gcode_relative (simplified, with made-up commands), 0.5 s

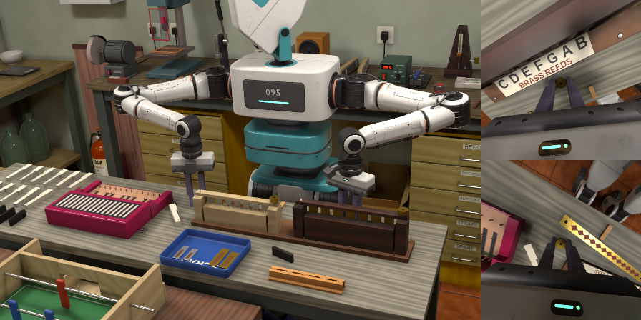R 347 -196 14, 0 0 -100, -31 95 0, 25. L 336 295 15, 0 -1 -100, -31 -95 0, 28. Base. Camera 1779 690 906, -81 -41 -41, -42 91 -8

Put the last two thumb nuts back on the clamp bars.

T1 G91 G1 X-0.1 Y0.0 Z15.0 A0.0 B0.0 C2.0 S0.2
T2 G91 G1 X0.6 Y-3.0 Z18.0 A0.5 B0.1 C2.0 S1.2
